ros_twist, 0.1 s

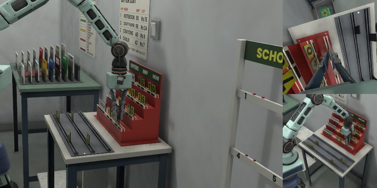R 568 42 91, 1 -1 -100, -96 -29 0, 12. Base. Camera 509 -1495 572, 10 97 -24, 99 -9 5

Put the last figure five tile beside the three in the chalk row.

twist: {linear: {x: 0.000, y: 0.000, z: 0.003}, angular: {x: 0.00, y: 0.00, z: 0.00}}
gripper: {position: 0.018}
cmd_vel: {linear: {x: 0.000, y: 0.000}, angular: {z: 0.00}}
